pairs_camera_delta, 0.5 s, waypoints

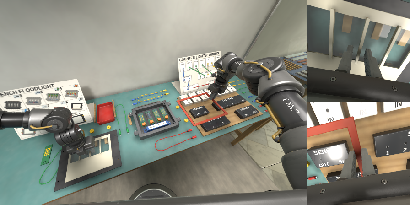R 413 -34 788, 0 68 74, 94 -26 23, 13. L -358 275 624, 0 68 73, 94 -25 23, 24. Base. Camera 1533, 0 -67 -74

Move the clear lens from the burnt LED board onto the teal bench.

R: position x=+0 y=+0 z=+0 rotation rx=-0.1 ry=-0.1 rz=+0.1 grip=-13 | L: position x=+8 y=-44 z=-40 rotation rx=+0.1 ry=+0.1 rz=+0.0 | base forward=+0 left=+0 turn_left=+0.0
